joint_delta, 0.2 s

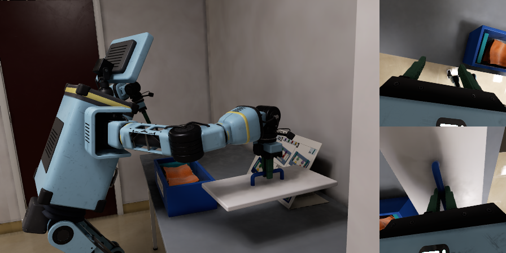R joints 109 73 -75 76 86 -98 14, 492 -580 215, 0 -1 -100, -20 -98 1, 13. L joints 148 74 -101 131 98 -84 41, 415 298 312, 32 -11 -94, -30 -95 1, 80. Torso joints 416. Base. Camera -224 -1295 591, 49 85 -19, 86 -51 -6

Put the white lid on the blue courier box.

R492511513601516489502487 L500501500501500500500500
